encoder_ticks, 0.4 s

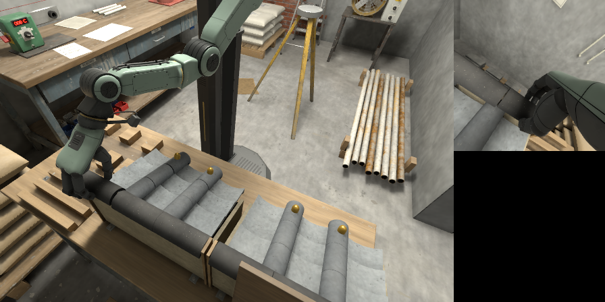R joints 94 49 55 7 -67 -12, 67 -793 251, -1 -1 -100, 13 -99 1, 46, tips 19 23 148, 31 88 150, 8 88 150, -14 52 68. Torso joints 715. Base. Camera 557 -910 788, -38 58 -72, 81 58 3
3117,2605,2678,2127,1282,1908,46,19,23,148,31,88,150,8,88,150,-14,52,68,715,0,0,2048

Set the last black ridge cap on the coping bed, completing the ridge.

3117,2603,2671,2127,1292,1906,31,21,43,144,30,78,148,8,78,146,-14,52,68,715,0,0,2048
